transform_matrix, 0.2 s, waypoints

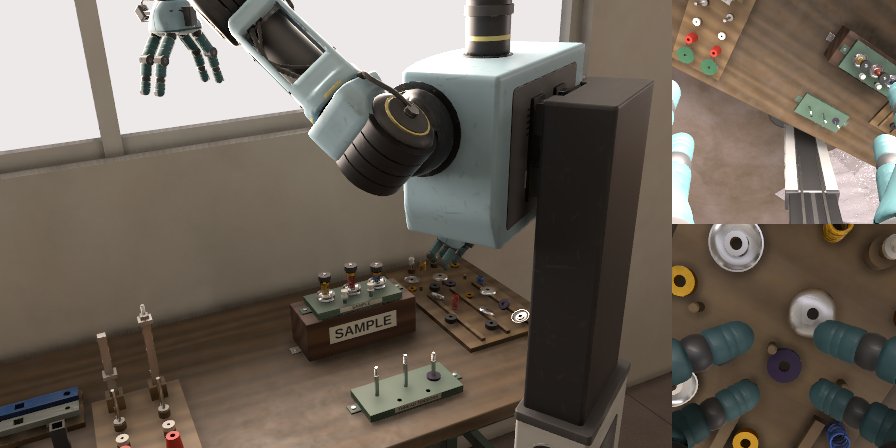R 360 -464 60, 35 0 -94, -1 -100 0, 27, tips 19 -22 109, 19 22 109, -19 22 109, -19 -21 109. L 559 115 606, 0 0 -100, 0 -100 0, 112, tips 19 66 131, 19 -66 131, -19 -66 131, -19 66 131. Base. Camera -323 847 777, 57 -73 -37, -80 -59 -5
right matrix: 0.938 -0.008 0.346 0.360 -0.006 -1.000 -0.005 -0.464 0.346 0.002 -0.938 0.060; gripper: 0.027; thumb: 0.019 -0.022 0.109; index: 0.019 0.022 0.109; middle: -0.019 0.022 0.109; ring: -0.019 -0.021 0.109
left matrix: 1.000 0.000 -0.002 0.559 0.000 -1.000 0.002 0.115 -0.002 -0.002 -1.000 0.606; gripper: 0.112; thumb: 0.019 0.066 0.131; index: 0.019 -0.066 0.131; middle: -0.019 -0.066 0.131; ring: -0.019 0.066 0.131
base: 0.000 0.000 0.000

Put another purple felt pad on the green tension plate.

right matrix: 0.939 0.019 0.345 0.359 0.018 -1.000 0.005 -0.465 0.345 0.001 -0.939 0.045
left matrix: 1.000 0.000 -0.002 0.559 0.000 -1.000 0.001 0.115 -0.002 -0.001 -1.000 0.606
